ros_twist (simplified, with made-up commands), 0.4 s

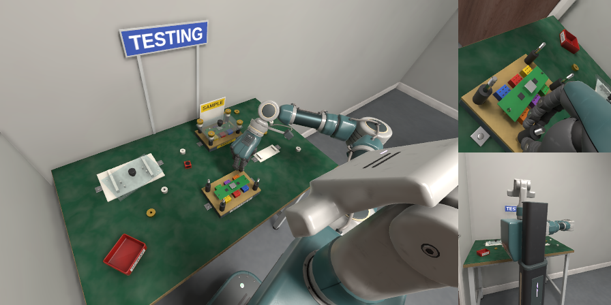R 383 -262 850, 1 1 -100, -5 100 1, 10, tips 15 33 124, 24 57 126, 7 59 125, -10 43 55, -22 42 51. Base. Camera 146 170 1460, 39 -54 -75, -73 -68 12

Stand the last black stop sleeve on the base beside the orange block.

twist: {linear: {x: 0.001, y: 0.001, z: -0.027}, angular: {x: 0.00, y: 0.00, z: 0.00}}
gripper: {position: 0.000}
thumb: {thumb_x: 0.000, thumb_y: 0.000, thumb_z: 0.000}
index: {index_x: 0.000, index_y: 0.000, index_z: 0.000}
middle: {middle_x: 0.000, middle_y: 0.000, middle_z: 0.000}
ring: {ring_x: 0.000, ring_y: 0.000, ring_z: 0.000}
little: {little_x: 0.000, little_y: 0.000, little_z: 0.000}
cmd_vel: {linear: {x: 0.000, y: 0.000}, angular: {z: 0.000}}
